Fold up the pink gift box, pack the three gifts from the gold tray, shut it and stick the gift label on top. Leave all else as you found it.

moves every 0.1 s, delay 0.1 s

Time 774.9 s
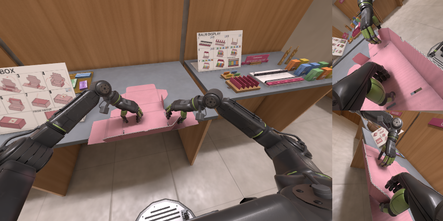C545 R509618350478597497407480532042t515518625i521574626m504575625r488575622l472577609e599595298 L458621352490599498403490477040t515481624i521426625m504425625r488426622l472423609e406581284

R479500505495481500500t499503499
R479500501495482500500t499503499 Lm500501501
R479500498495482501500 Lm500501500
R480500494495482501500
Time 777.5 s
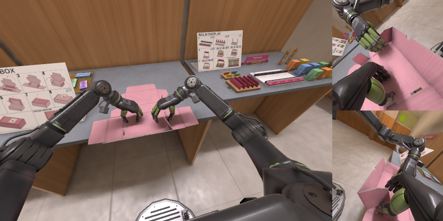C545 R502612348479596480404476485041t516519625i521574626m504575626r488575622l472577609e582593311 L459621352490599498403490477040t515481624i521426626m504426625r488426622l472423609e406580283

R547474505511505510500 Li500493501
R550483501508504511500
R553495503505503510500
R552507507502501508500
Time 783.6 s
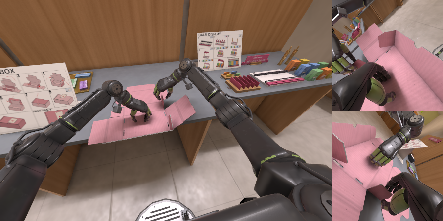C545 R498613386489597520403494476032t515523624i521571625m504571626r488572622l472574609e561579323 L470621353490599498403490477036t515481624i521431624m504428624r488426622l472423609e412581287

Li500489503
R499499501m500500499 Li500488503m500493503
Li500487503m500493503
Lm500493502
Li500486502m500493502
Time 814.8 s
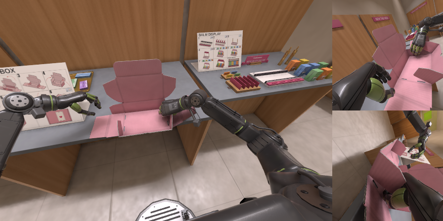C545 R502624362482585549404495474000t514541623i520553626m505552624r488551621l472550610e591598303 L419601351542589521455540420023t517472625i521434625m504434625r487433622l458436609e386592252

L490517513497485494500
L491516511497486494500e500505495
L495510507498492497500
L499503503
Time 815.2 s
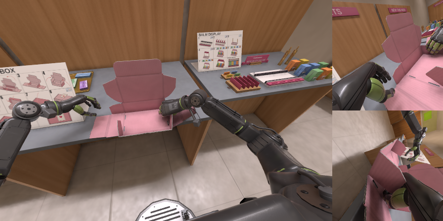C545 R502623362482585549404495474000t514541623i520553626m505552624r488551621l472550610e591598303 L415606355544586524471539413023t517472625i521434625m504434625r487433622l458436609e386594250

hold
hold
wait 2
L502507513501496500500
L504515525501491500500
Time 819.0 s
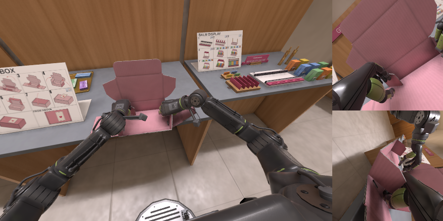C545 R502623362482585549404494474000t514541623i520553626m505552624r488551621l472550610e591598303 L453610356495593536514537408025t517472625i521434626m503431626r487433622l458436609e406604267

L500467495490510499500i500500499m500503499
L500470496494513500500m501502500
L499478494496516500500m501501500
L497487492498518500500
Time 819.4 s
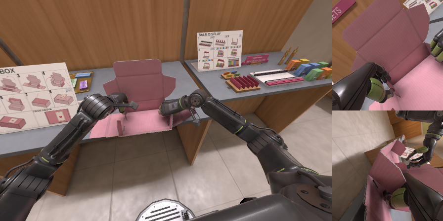C545 R502623362482585549404494474000t514541623i520553626m505552624r488551621l472550610e591598303 L453599353500596527499527404023t517472625i521434625m503434625r487433622l458436609e402596270

L497493490500518499500i500500501
L497495490500518499500
L497496491500518500500
L496495491500518500500
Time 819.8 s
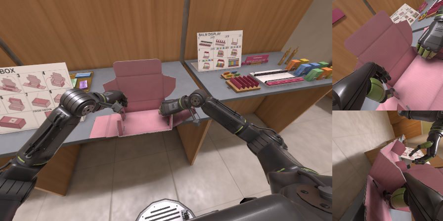C545 R502623362482585549404494474000t514541623i520553626m505552624r488551621l472550610e591598303 L452596349508596525469526408023t517472625i521434626m504434625r487433622l458436609e395593265

L496496491499518499500
L497496491500518499500
L498496491500518499500
L498497491500517498500
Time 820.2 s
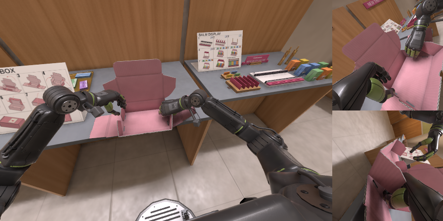C545 R502623362482585549404494474000t514541623i520553626m505552624r488551621l472550610e591598303 L451594345514596522449526418023t517472625i521434626m504434625r487433622l458436609e390590261

L499499491500517496500
L501502491499517494500
L502504491499517493500
L503505491499516492500
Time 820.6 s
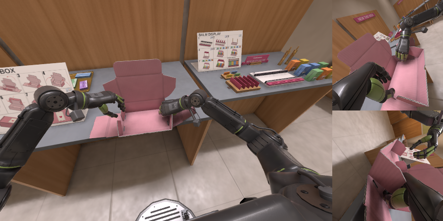C545 R502623362482585549404494474000t514541623i520553626m505552624r488551621l472550610e591598303 L451594340525595517431530434023t517472625i521434626m504434625r487433622l458436609e389591259

L503505492499516492500
L503505492499516492500
L504505492499516492500
L504505492499516491500
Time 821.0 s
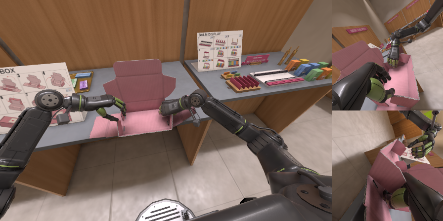C545 R502623362482585549404494474000t514541623i520553626m505552624r488551621l472550610e591598303 L453596336540591508421538452023t517472625i521434626m504434625r487433622l458436609e391594259

L504506492499516491500e507505506
L503505493500516492500
L503504493500515492500
L502503496500509495500
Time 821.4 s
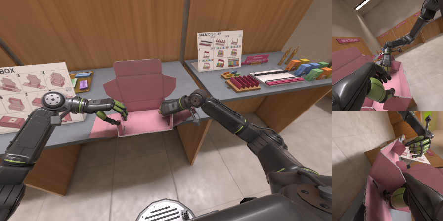C545 R502623362482585549404494474000t514541623i520553626m505552624r488551621l472550610e591598303 L455599332553585495418550474023t517472625i521434626m504434625r487433622l458436609e395596262

L501501499
hold
hold
Lt515493499i501479501m500473505r498474503l495482499
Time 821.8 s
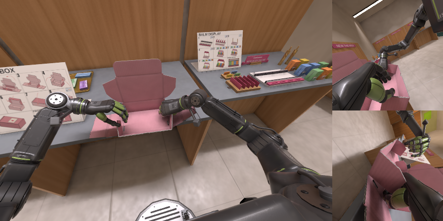C545 R502623362482585549404494474000t514541623i520553626m505552624r488551621l472550610e591598303 L455599331554584494418551476023t517472625i521434626m504434625r487433622l458436609e396597262

Lt539476491i504439486m500419483r495425480l501445480
Lt548457475i505431475r496431478l501449480
Lt533444461i504449473
Lt503445457r500489490l502491492
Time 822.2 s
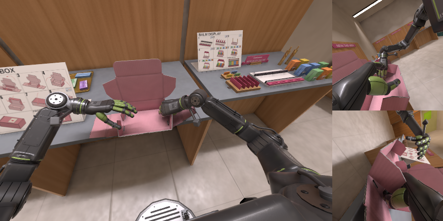C545 R502623362482585549404494474000t514541623i520553626m505552624r488551621l472550610e591598303 L455599331554584494418551476057t568433603i526365606m504355611r483361604l457383591e396597262

Lt488464472i501492492m500491491r500494494l503495495
Lt491484486i500496496
Lt494495497l502497498
Lt496498499
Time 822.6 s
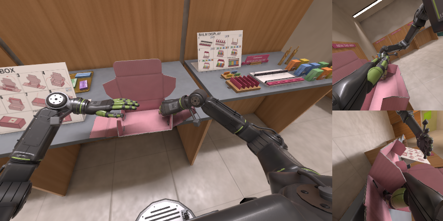C545 R502623362482585549404494474000t514541623i520553626m505552624r488551621l472550610e591598303 L455599331554584494418551476031t559398574i527357597m504347603r483356598l460379586e396597262

L501502500t496499501l500499499
L502514495499501500500t498499500i500499499
L504526491
L505533488499500501500
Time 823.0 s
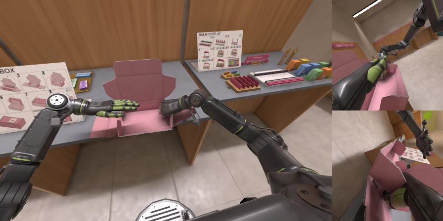C545 R502623362482585549404494474000t514541623i520553626m505552624r488551621l472550610e591598303 L456603330554584493417551476030t556396575i527356596m504346602r483355598l460377585e396600260

L505534488i500500499
L504530493
L502524500500501500500
L500515509i500499498
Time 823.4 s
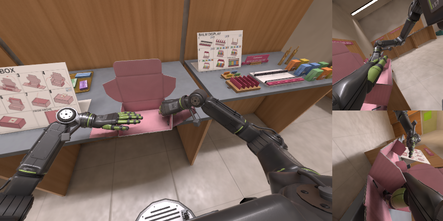C545 R502623362482585549404494474000t514541623i520553626m505552624r488551621l472550610e591598303 L457618326553584492417550476029t555396574i526358598m504346602r483355598l460377585e398605255

L499507515i500499498
L498503519
L497502520
L497500520
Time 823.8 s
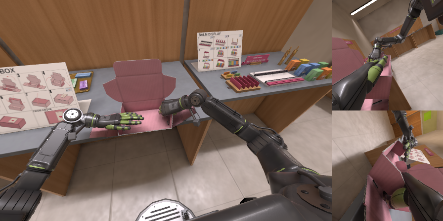C545 R502623362482585549404494474000t514541623i520553626m505552624r488551621l472550609e591598303 L457620333553584492417550476028t556396574i526359600m504346602r483355598l460377585e401603262

L497501519
L497502518
L497503517
R502514500 L498503516
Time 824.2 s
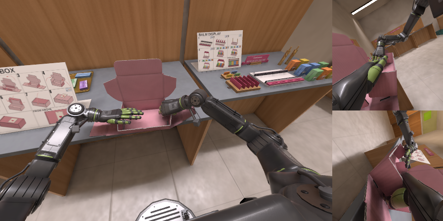C545 R502623362482585549404494474000t514541623i520553626m505552624r488551621l472550609e591598303 L455620340553584492417550476028t556396574i526359600m504346602r483355598l460377585e405600269

L498503514
L498504513
L498505511
L499507507
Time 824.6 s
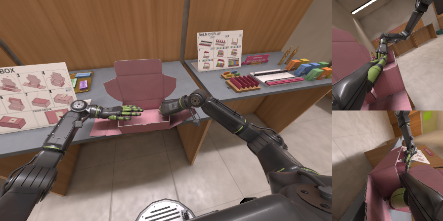C545 R502623362482585549404494474000t514541623i520553626m505552624r488551621l472550609e591598303 L454622347553584492417550476028t556396574i526359600m504346602r483355598l460377585e408598274

L500508503
L500508501
hold
Lt500500501l500500501
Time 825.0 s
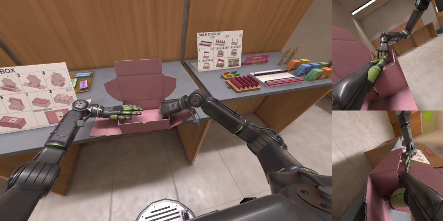C545 R502623362482585550403494474000t514541623i520553626m505552624r488551621l472550609e591598303 L454623348553585493417550477028t555396574i526359600m504346602r483355598l460377585e408597275

hold
hold
Lt497499500l501502502
Rt503517493i500489496m500497498r500498499l501499500 L500509499t496499500l501503503
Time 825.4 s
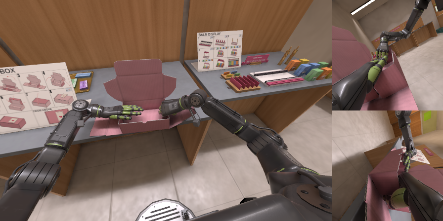C545 R502623362482585550403494474000t514541623i520553626m505552624r488551621l472550609e591598303 L454623348552585494416550478029t556396575i526359600m504346602r483355598l460377585e408598275

R501512500t500499500i500499500m500499500r500499500l500499500 L500514499t497499500l501502502
R501510500t500498500i500502500m500502500r500502500l500502500 L500517499t502501500l500499499
R501508501t500497500i500506500m500504500r500504500 Lt504502500l499498497
R501504501t501491500i500513499m500512501r500514501l500513500 Lt505502500
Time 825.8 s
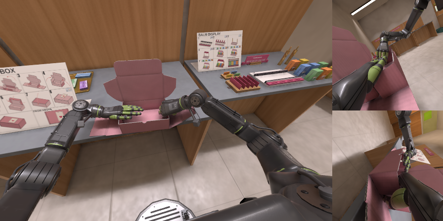C545 R502623362482585549403495475001t513538624i519555626m505554624r488553621l472551610e590598304 L454623349552585495416550478027t553395574i526359600m504346602r483355598l461378586e408597275

R500500501t502475500i501522499m500523501r500522501l501528499 Lt504501500l499499498
R500489501t503467500i502529498m500519501l500527500 Lt504501500
R500475501t503466499i502519499m499515500r500517499l501516500 Ll500499499
R501464502t502480498i501507500m499507500l501508499 Lt501501500
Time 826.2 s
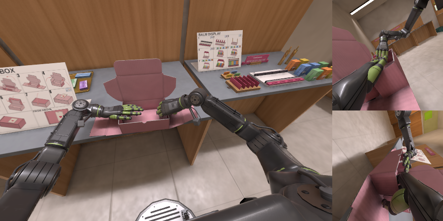C545 R502618361483586548403495474055t516509624i521582624m505576625r488575622l472579610e590595305 L454623348552585495416550478029t557397574i526359600m504346602r483355598l460377584e408597275

R502456502499501500500t500501500i500498501
R508453503496501501500t500509502i500497501r500502500
R516451504492502502500t499510502l500501500 Lt501501501l500500501
R526455505489503504500 Lt503501501
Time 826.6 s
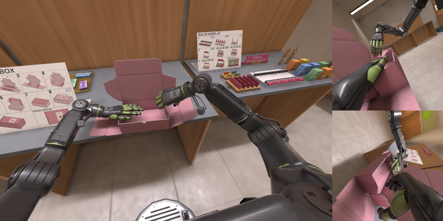C545 R506598362483589543403493477055t516511624i521581625m504580625r488581621l473583609e591587310 L454623349552585495416550478028t556396574i526359600m504346602r483355598l460376584e408597275

R536463507488502505500 Ll500501502
R544480509489501505500 Lt501500500l500501500
R550498510491499506500 Ll500501501
R552510510491498507500 L501516497496499498500l500501501
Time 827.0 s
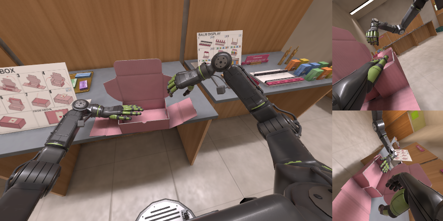C545 R525589365475593529404481480052t515513624i521580625m504580625r488581621l473583609e599582308 L454623348552585494416550478029t558397574i526359600m504346602r483355598l460378586e408597275

R552514511492498507500 Lt500500501l500500499
R550516511493498506500 L500516497
R545519510493497505500e508498493
R533526508494498504500 Ll499498497
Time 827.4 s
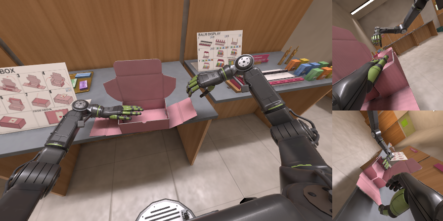C545 R546596369465592517407468479052t515513624i521580625m504580625r488581621l473583609e604583303 L453623348552585495416550477029t558397574i526359600m504346602r483355598l461379588e408598275

R516534505497499503500 Lt498500501
R499535501499499502500 Lt498500500l499498496
R487529500500500501500 Lt498500500l499498495
R477516498500500501500 Ll499497494
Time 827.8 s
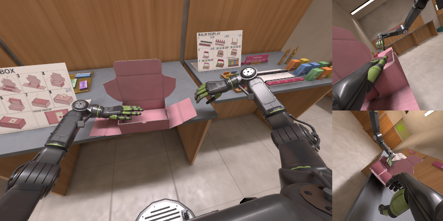C545 R549610369460591514409464479052t515513624i521580625m504580625r488581621l473583609e603588301 L453624349552585495416550477028t553396574i526359600m504346602r483355598l460378586e408597275

R468501496 Ll499497494
R463490495501499501500m500502501 Lt503501500l499499496
R458487493502499502500i500506501m500505502 Lt503501500l500499497
R455486493502499502500i500508501m501507502r500504501 Lt503501500
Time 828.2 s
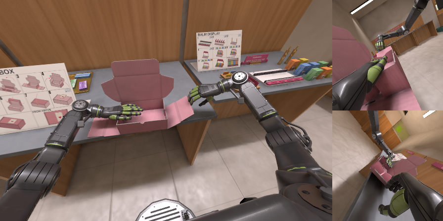C545 R535606368457589516411460479047t515513624i521574625m504575624r487578621l473583609e599590302 L453624348552585494416549477029t556397574i526359600m504346602r483355598l459376581e407597275

R455487493502498501500i501509501m501508502r500504501e489502508 Lt503501501l500499500
R456488494503498500500i501507500m501508502r500503501e489501508
R460486495506499500500i501500500r500501500e489502507 Lt499500501l500501502
R461491495508500500500i500498500m501502501r500499500e489503506 Lt494498501l500501502
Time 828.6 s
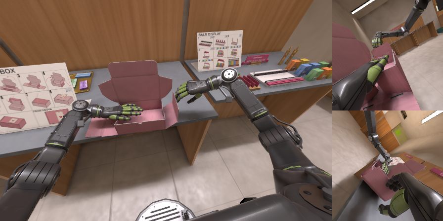C545 R521600365455587520412459476055t515513624i521583625m504584626r487582622l473583609e595591305 L453624348552585494416550477030t561398574i526359600m504346602r483355598l459375580e408597275

R464497496509501499500m501500500e489504505 Lt493498501l501501502
R466502498509501498500m500499500 Lt494498501l501501502
R470509499508502496500 Lt495498501l501501502
R476514499507503495500m500498500 Ll500501502
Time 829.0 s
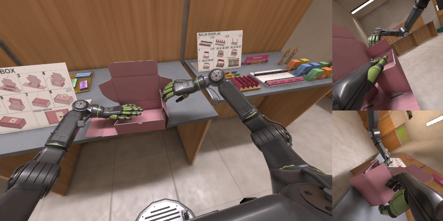C545 R505600364458585533410466472054t515513624i521580625m504583626r487581622l473583609e590593307 L453624348552585494416550477028t556396574i526359600m504346602r483355598l460376583e408598275

R481518500505503494500m500497499 Ll500501502
R487522501503503493500i500501500 Ll500501502
R493524503501504493500 Ll500501502
R497520502499503494500 Ll500501502
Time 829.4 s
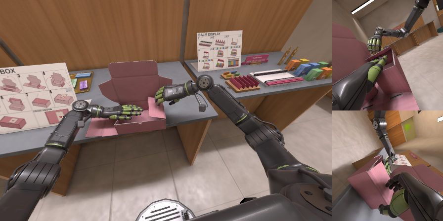C545 R499607364467586539407475474053t515513624i521582625m505580625r487581622l473583609e588595307 L453624348552585494416550477028t555396574i526359600m504346602r483355598l460377585e408598275

hold
Lt498500501
R500513503i502497501
Lt499500501
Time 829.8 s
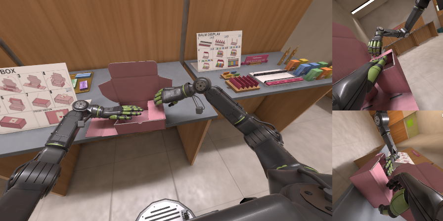C545 R499607364467586539406476475053t515513624i519582625m505580625r487581622l473583609e588595308 L453624349552585494416550476028t554395574i526359600m504346602r483355598l460378586e408598276

R500509502i502496501 L501510499
R500503501i503496501 L500501500t500500501
R500499501i503495501 L500497501t500500501
R500499501i503496500 L501497500l500500499
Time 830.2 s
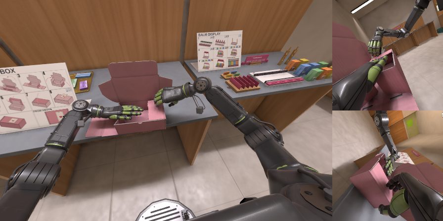C545 R500607364468587539406476476053t515513624i520581626m505580625r487581622l473583609e588594307 L454623348552585493416549476028t555396575i526359600m504346602r483355598l460378586e408597275

R498500499500500499500 Lt499500500
R492500499501499501500i501497500 Lt501500499
R489502499501498502500
R490506499 Ll500500501
